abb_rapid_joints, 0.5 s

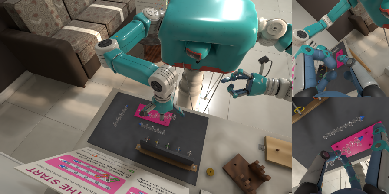R joints 91 41 -63 89 -88 99 57, 502 -117 73, 0 0 -100, -98 -18 0, 2, tips 0 -7 123, 85 0 117, 0 8 123, -84 0 117. L joints 58 74 -46 125 -25 37 -154, 368 91 181, -11 -98 -16, -99 10 6, 6, tips 0 0 123, 19 0 91, 0 -19 91, -19 0 91. Torso joints 292. Base. Camera 831 -58 649, -56 -21 -80, -27 96 -6
T_ROB_R: MoveAbsJ [91.2,40.9,-62.8,89.1,-88.0,99.4,56.7], vmax, fine, tool0;
T_ROB_R: g_MoveTo 2.0;
T_ROB_R: Set_thumb [0.0,-7.2,123.0];
T_ROB_R: Set_index [85.0,0.0,116.7];
T_ROB_R: Set_middle [0.0,8.3,122.7];
T_ROB_R: Set_ring [-83.9,0.0,117.4];
T_ROB_L: MoveAbsJ [58.4,73.6,-45.5,124.8,-25.3,36.7,-154.2], vmax, fine, tool0;
T_ROB_L: g_MoveTo 5.6;
T_ROB_L: Set_thumb [0.0,-0.4,122.9];
T_ROB_L: Set_index [19.1,0.0,90.5];
T_ROB_L: Set_middle [0.0,-19.4,91.3];
T_ROB_L: Set_ring [-19.1,0.0,90.5];
Set_torso [291.6];
Set_base [0.0,0.0,0.0];

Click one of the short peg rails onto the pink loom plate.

T_ROB_R: MoveAbsJ [86.5,46.2,-63.4,94.4,-89.2,97.2,70.8], vmax, fine, tool0;
T_ROB_R: g_MoveTo 0.0;
T_ROB_R: Set_thumb [0.0,-3.0,120.8];
T_ROB_R: Set_index [82.4,0.0,118.0];
T_ROB_R: Set_middle [0.0,2.2,120.7];
T_ROB_R: Set_ring [-83.1,0.0,117.9];
T_ROB_L: g_MoveTo 5.9;
T_ROB_L: Set_thumb [0.0,-0.2,123.1];
T_ROB_L: Set_index [19.2,0.0,90.4];
T_ROB_L: Set_middle [0.0,-19.5,91.2];
T_ROB_L: Set_ring [-19.2,0.0,90.4];
Set_base [0.1,0.0,0.0];
